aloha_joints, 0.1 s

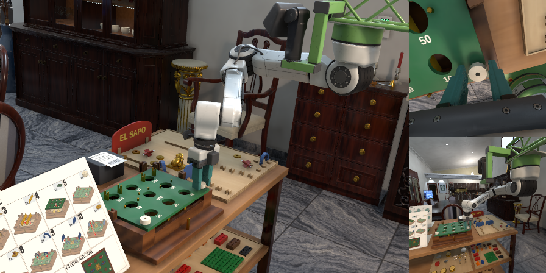R joints 10 89 -113 126 75 -72 -54, 642 289 102, 0 0 -100, -14 -99 0, 35. Torso joints 479. Base. Camera -3 1368 720, 48 -80 -35, -84 -54 8
[0.177, 1.549, -1.978, 2.198, 1.304, -1.260, -0.937, 0.37, 0.479, 0.000, 0.000, 0.000]

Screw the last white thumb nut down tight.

[0.160, 1.601, -2.006, 2.202, 1.327, -1.206, -1.378, 0.37, 0.477, 0.000, 0.000, 0.000]
